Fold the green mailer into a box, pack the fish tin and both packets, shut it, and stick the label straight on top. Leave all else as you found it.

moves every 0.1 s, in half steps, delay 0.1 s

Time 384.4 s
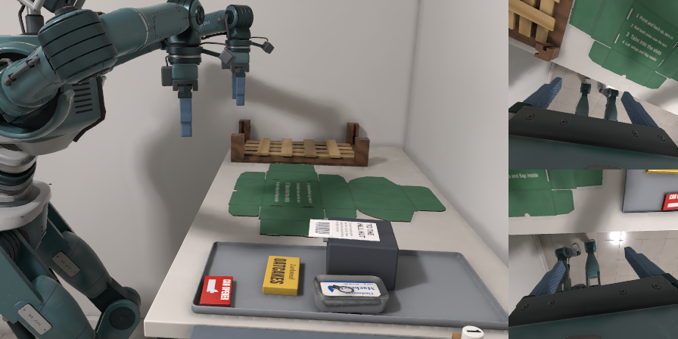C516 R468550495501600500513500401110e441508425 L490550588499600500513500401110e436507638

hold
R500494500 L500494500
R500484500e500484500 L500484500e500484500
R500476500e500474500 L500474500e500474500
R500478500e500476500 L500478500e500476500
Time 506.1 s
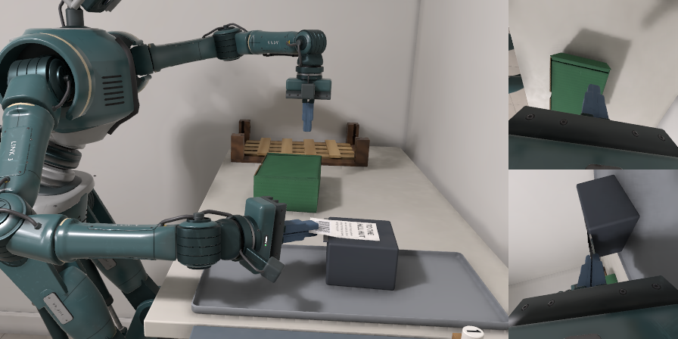C516 R527581445583512555490599494000e407574426 L535564565500600500599500483000e483513618

R482456502
R475452507
R472452518
R474460535
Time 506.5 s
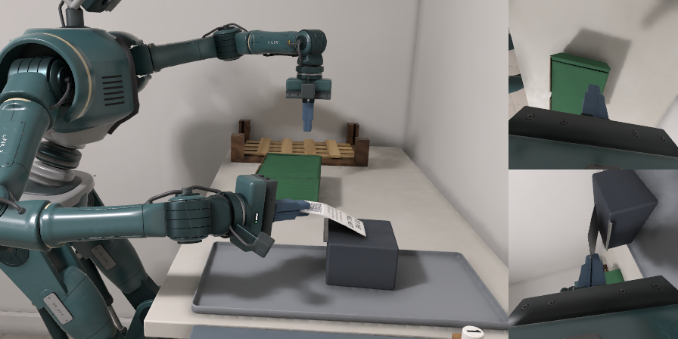C516 R522571446583512555490599493000e402568421 L535564565500600500599500483000e483513618

R481474561502500500500
R488488582
R492496596502500502500
R495500591
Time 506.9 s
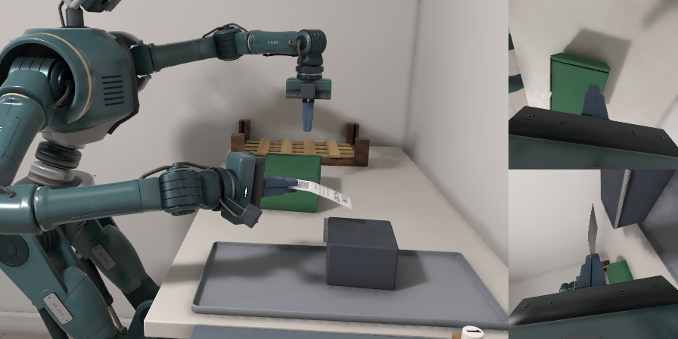C516 R520567463583512555489599494000e400563418 L535564565500600500599500483000e483513618

R496500579502500502500
R496500569504500501500e530452480
R495500559
R496502545
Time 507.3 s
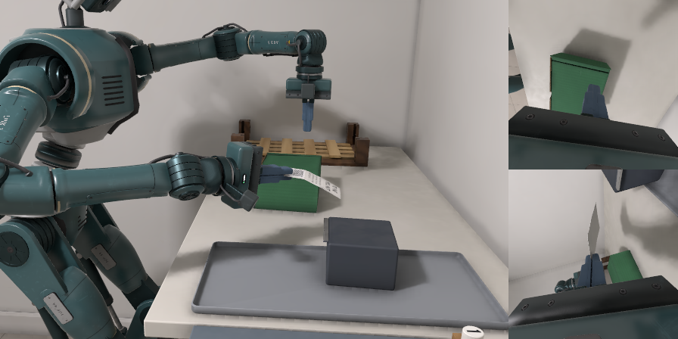C516 R519567478583511555489599496000e406553414 L535564565500600500599500483000e483513618

R497502537
R496502533502500502500
R498502531502502502500
R498504532
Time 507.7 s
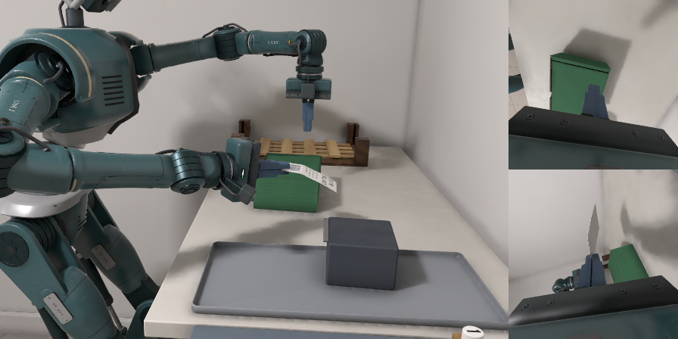C516 R518566486583511555489599497000e413544412 L535564565500600500599500483000e483513618

R498502549
R495502577502500502500
R494502596e573502523
R495504603502500502500e586496530
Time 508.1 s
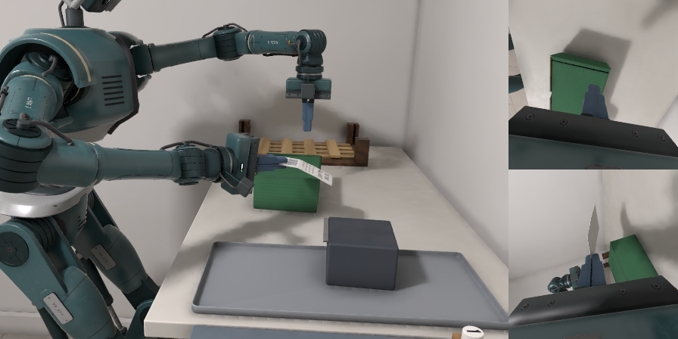C516 R518567501583511555488599499000e424544415 L535564565500600500599500483000e483513618

R494502601502500502500e593490539
R493500604502502504500e598486546
R494502601e602482560
R494502601502500502500e600482572
